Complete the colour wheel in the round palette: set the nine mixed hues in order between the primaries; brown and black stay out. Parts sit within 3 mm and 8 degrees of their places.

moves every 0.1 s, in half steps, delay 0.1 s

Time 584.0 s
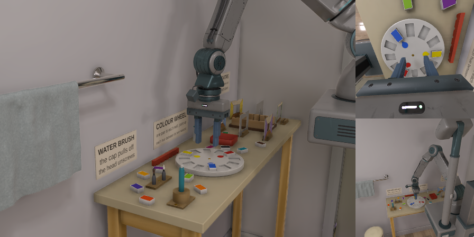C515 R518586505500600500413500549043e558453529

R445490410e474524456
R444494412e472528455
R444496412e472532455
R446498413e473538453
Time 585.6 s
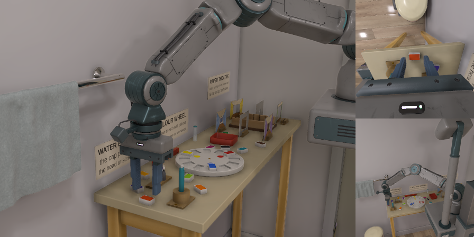C515 R482595449500600500413500549043e541490494

hold
hold
R503510499500508500500
R505522498500514500500
R505526498
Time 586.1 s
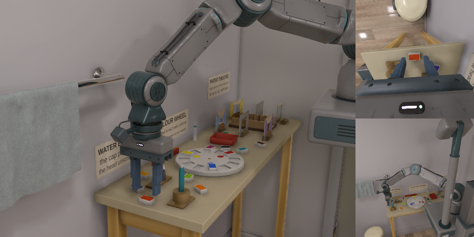C515 R482596449500600501414500552043e541491493

R503522499498504499500
R500512500
hold
hold
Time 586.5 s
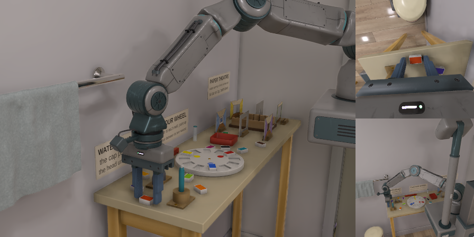C515 R482600449500600500416500555043e541493493

R500500500500500500484
hold
hold
hold
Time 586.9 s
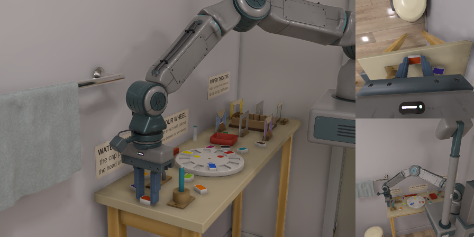C515 R482600449500600500416500555030e540493493

R502498501
R502488501
R502474501500502500500
R506460510500512500500
R514454524500522500500
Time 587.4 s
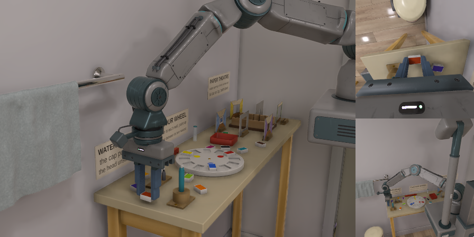C515 R483597449500600500417500556030e541491493

R528454548500532500500
R541456566500538500500
R549464577500540500500
R550472583500538500500
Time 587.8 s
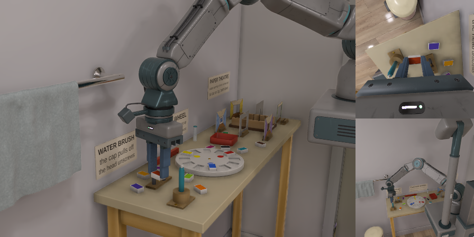C515 R491587462499600500436500576030e546472501

R550480583500538500500
R552484584501540498500
R553490582499540497500
R552492584498540499500
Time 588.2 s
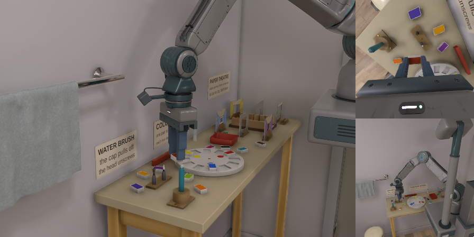C515 R502583479500600500460500592030e553459509

R551494586500540500500
R552496584500538500500
R553502582501538498500
R554504585501540498500
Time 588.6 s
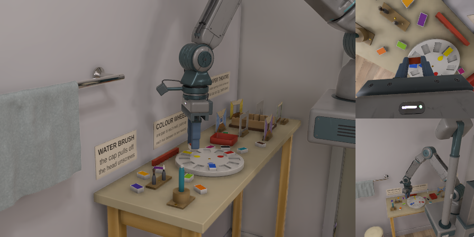C515 R513583497500600500488500599030e559451515

R552506584500540500500
R552510584500540500500
R552516584500538500500
R549522580500538500500
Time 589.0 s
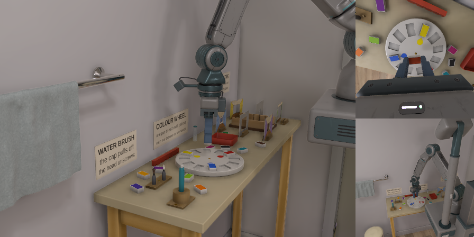C515 R525585514500600500517500598030e562447522

R541528566500540500500
R531530552501540498500
R519528531501532498500
R510524515500524500500
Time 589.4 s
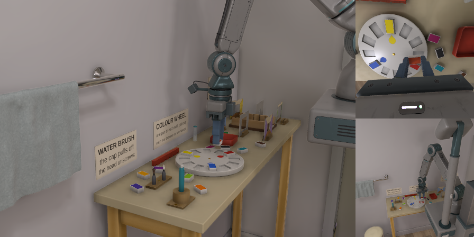C515 R531590525500600500541500591030e562448525

R504516505500514500500
hold
hold
hold
R502508501
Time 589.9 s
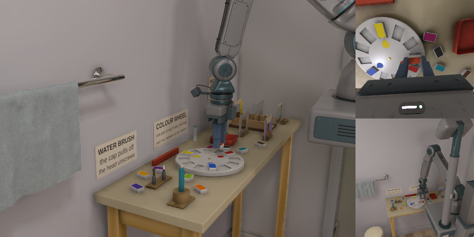C515 R532593526500600500549500587030e560451525

R501518503499500502500
R501520503
R499518502
R500510500
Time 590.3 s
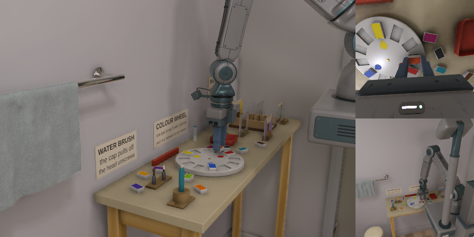C515 R532596526500600500549500587030e558453526

R500506500500500500510
R500502500500500500507
hold
hold
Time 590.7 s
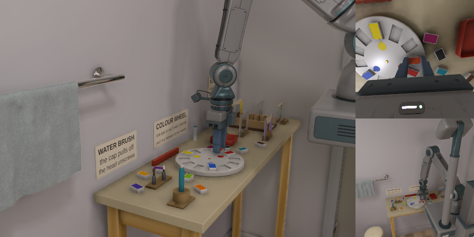C515 R532597526500600500549500587030e557454526

hold
hold
R500498500
R500486500
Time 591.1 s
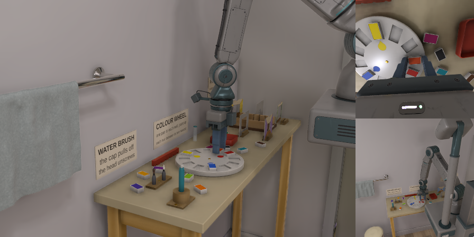C515 R532598526500600500549500587037e557454526

R499474497
R496468482500490500500
R491468463500478500500
R483472436501468498500
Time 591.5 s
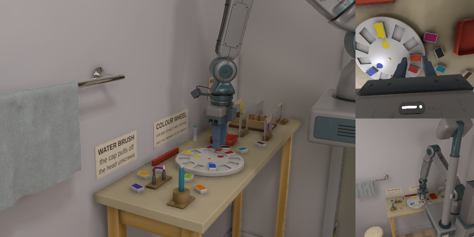C515 R532593525499600500547501588037e559451525

R476478416501464498506
R473486405500462500500e499500456
R474490403500460500500e496506459
R474494403500460500500
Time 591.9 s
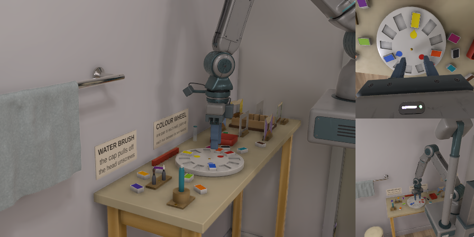C515 R526588506500600500519500598043e560449514

R472498402500460500500
R474502403500462500500
R473506405500462500500
R474510403500462500500
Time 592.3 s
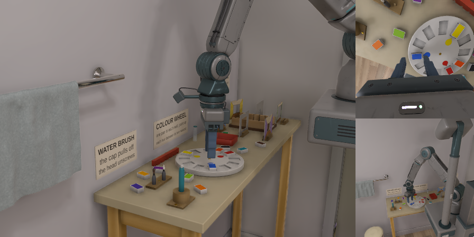C515 R521588488500600500494500600043e558452507

R474512408500462500500
R479516419499462502500
R482522437499462502500
R488522459500468500500
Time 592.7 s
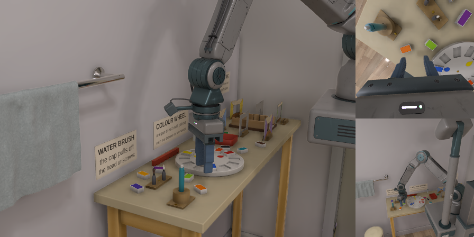C515 R516590469500600500467500594043e555459498

R494520478500474500500
R498512492
hold
R500500500500500500500
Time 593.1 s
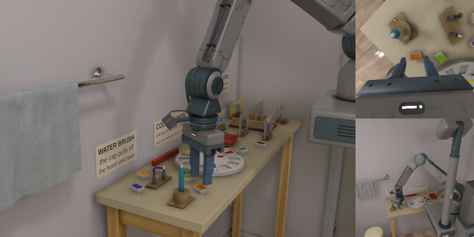C515 R514595463500600500449500586043e552464496

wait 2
R502512501
R503524504
R501528503
R499524502
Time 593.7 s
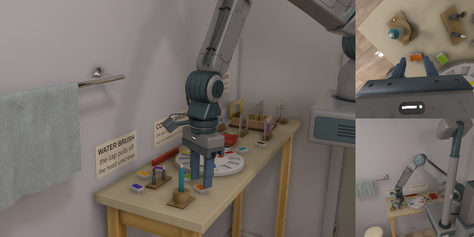C515 R514597464500600500450500586043e551465495

R502514501
R500506500
hold
R500500500500500500484
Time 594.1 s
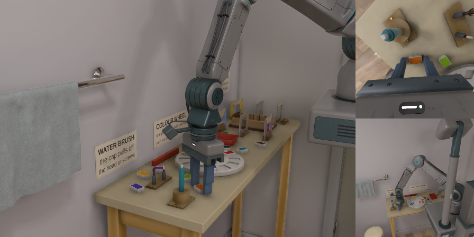C515 R514601464500600500450500586043e550468494

hold
hold
hold
R500496500
R500486500
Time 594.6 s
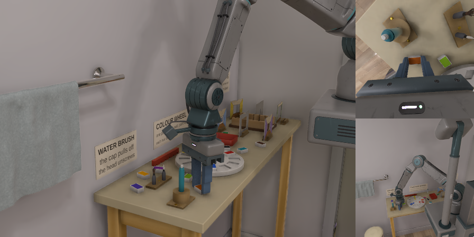C515 R514601464500600500450500586030e550468494

R501474503
R502464517500504500500
R505460537500510500500
R508462564500516500500
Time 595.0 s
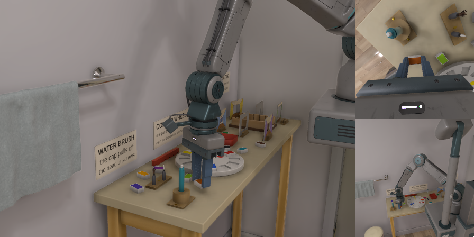C515 R514595466500600500451500587030e553462498

R512468585498520499500
R513476596498520499500
R513484601500520500500
R514490599501518498500
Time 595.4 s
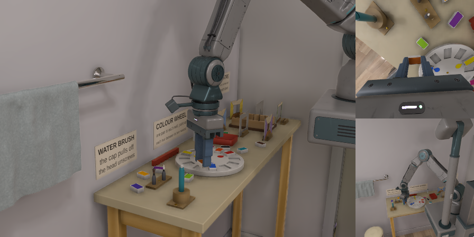C515 R517589484500600499464500593030e556454509

R514492599501518498500
R514496602500520500500
R514500602500520500500
R513504601500518500500
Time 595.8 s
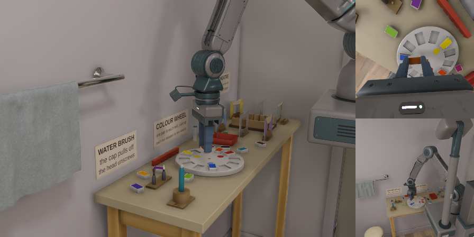C515 R520587505500600500477500597030e559451521

R512510598502518501500
R512514585502520501500
R510518568500520500500
R503520543500516500500
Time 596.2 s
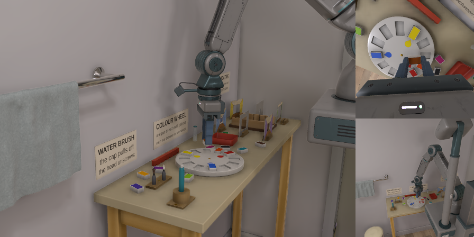C515 R523589522500600500489500599030e560451529

R503520524500512500500
R501512510
hold
hold
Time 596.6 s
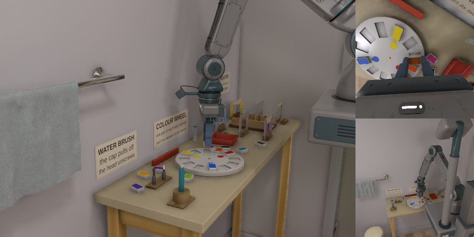C515 R523593528500600500499500600030e559454532

hold
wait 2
R501510498
R501520498
R501522498
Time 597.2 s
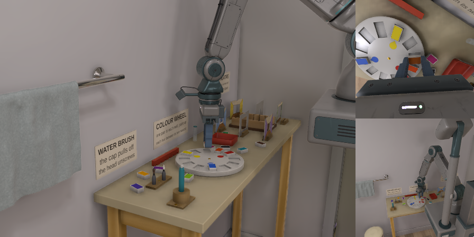C515 R524595528500600500498500600030e557455532

R500516500
R500510500
R500506500501500498510
R500502500501500498507
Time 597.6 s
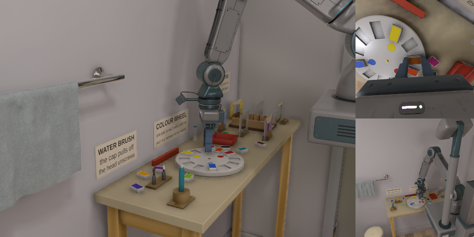C515 R524598528500600500498500600036e556457531

hold
hold
R500498500
R500488500
R500474500499502502500e517482511
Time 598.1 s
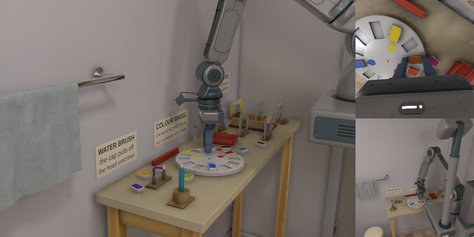C515 R524597528501600500498500600037e556457531

R496454495499508502500
R488440489499514502500
R470428472501520503500
R455424457501526503495
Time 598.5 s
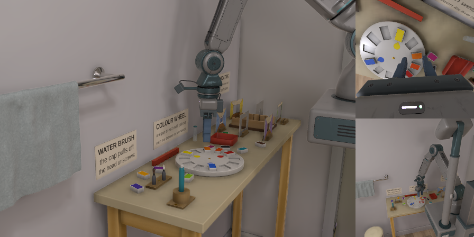C515 R522587527499600500506500600037e561451532

R441430442501526503500
R433440435501526503500
R428452432501526503500
R425458429500526504500
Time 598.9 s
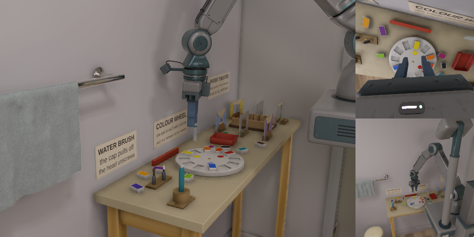C515 R507572513497600501527499596032e564446521

R424466428500526504500
R422472427500526504500
R422480427501526503500
R422486427503526504500
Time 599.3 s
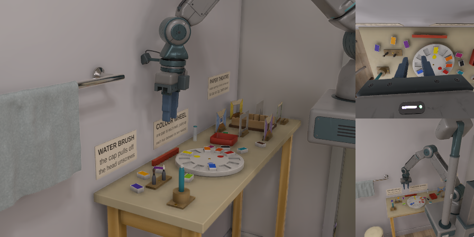C515 R490566498495600502545500589032e559451510

R433496435503526504500
R445506447502526505500
R464512466500522504500
R479516484501516503500
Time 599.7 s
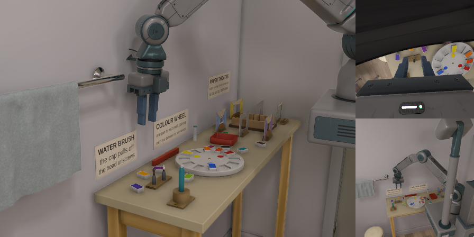C515 R478566486494600505561500580032e553460501

R492512493
R497504498500504500500
hold
hold
